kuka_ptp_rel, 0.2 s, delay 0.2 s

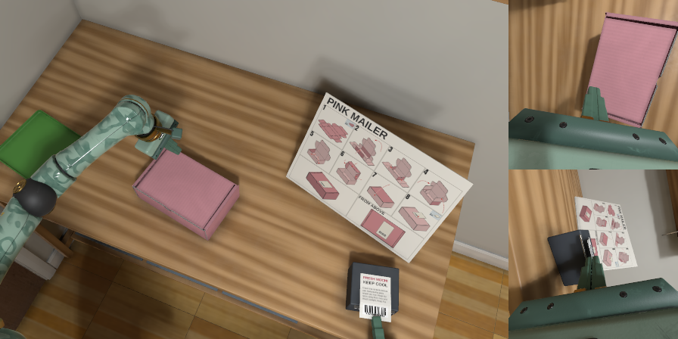R joints 50 46 -27 46 162 -65 -170, 676 -426 910, 77 63 -6, 5 3 100, 0. L joints 89 25 -51 53 101 -108 -30, 708 240 983, 28 -22 -93, -96 -12 -26, 0. Torso joints 263. Base. Camera 352 -311 2100, 35 28 -89, 62 -79 0

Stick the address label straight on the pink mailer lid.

R: PTP_REL {A1 -5.34, A2 0.84, A3 5.02, A4 10.93, A5 -7.50, A6 6.43, A7 5.31}
L: PTP_REL {A1 -0.13, A2 0.13, A3 0.00, A4 0.29, A5 0.02, A6 0.01, A7 0.12}
